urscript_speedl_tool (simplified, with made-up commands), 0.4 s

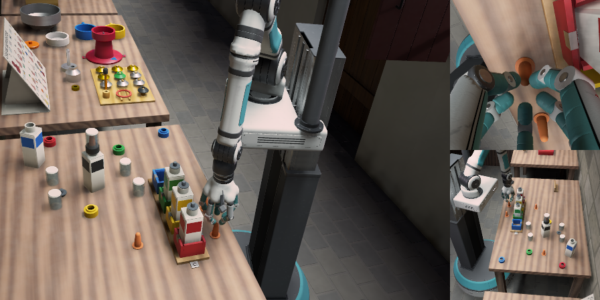R 92 1012 1116, 0 100 0, -61 0 79, 27, tips 0 -22 147, 21 -7 146, 13 17 146, -13 18 147, -21 -7 147. Base. Camera 1093, 6 56 82, 99 -11 0

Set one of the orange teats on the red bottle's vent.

speedl(in_tool([-0.001, 0.001, 0.007, 0.00, 0.00, 0.00]), a=5)
rq_move(211)
set_thumb([0.000, 0.000, 0.000])
set_index([0.000, 0.000, 0.000])
set_middle([0.000, 0.000, 0.000])
set_ring([0.000, 0.000, 0.000])
set_little([0.000, 0.000, 0.000])
set_base([0.000, 0.000, 0.000])
